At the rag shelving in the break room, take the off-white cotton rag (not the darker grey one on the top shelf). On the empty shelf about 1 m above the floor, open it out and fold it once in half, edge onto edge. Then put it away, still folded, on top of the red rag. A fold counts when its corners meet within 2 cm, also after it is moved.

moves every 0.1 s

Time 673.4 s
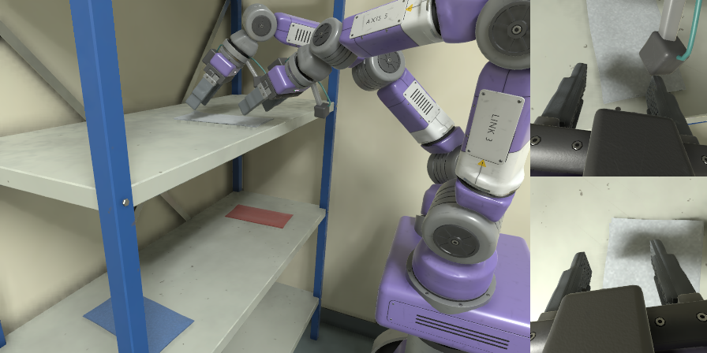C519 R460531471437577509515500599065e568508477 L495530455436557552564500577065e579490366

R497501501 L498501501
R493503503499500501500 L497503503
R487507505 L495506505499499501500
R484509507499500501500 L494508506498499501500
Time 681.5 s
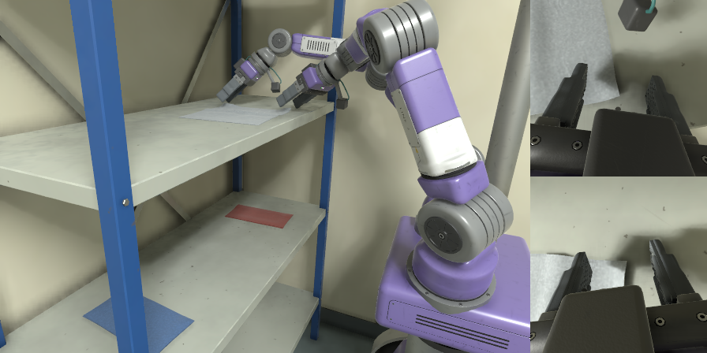C519 R470535533429570504514509599064e583510511 L518535514436558550566509574064e555494410

R505500514510500495500 L507499513510500495500
R503499506506500497500 L504498506506500497500
R504495499504501499500 L504494499504500499500
R507490494504501499500 L506490493504500499500
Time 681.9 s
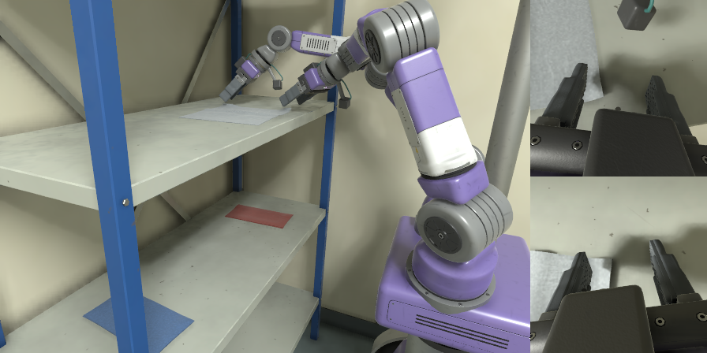C519 R472533533431572510515501599064e584508509 L521533514438556554566501575064e556493407

R509486488502500499500 L509487488
R509487484 L509487484
R507490487 L507490487
R504493491 L505493491
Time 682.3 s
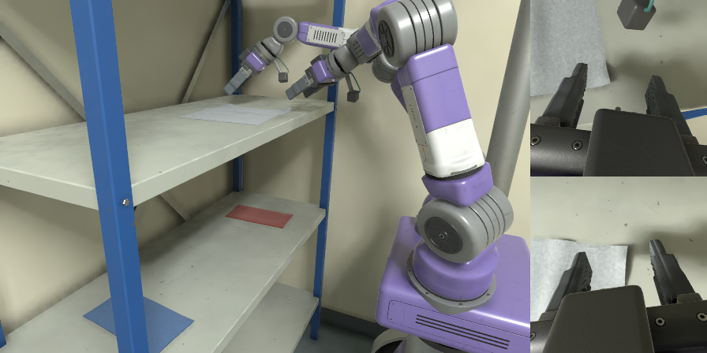C519 R476528528432572510515500599064e587505507 L524528508438556555566500575064e559491402

R501497496 L502497496
hold
R500500500
hold
R500500499 L499500499
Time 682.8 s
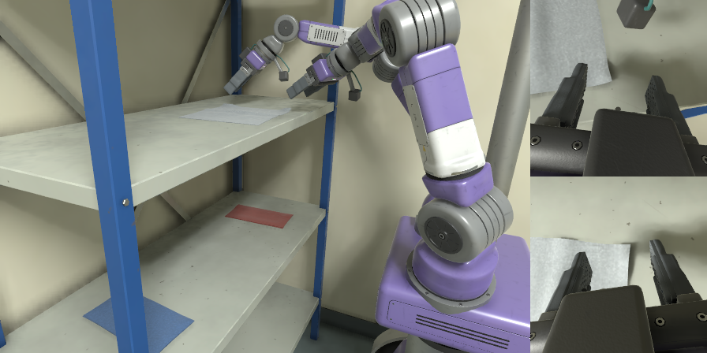C519 R476528527432572510515500599064e587504507 L524528508438556555566500575064e559491401

R498500495 L497500496
R496500490 L494500491
R493500480500500499500 L489500481
R490500471500500498500 L484499473500499499500
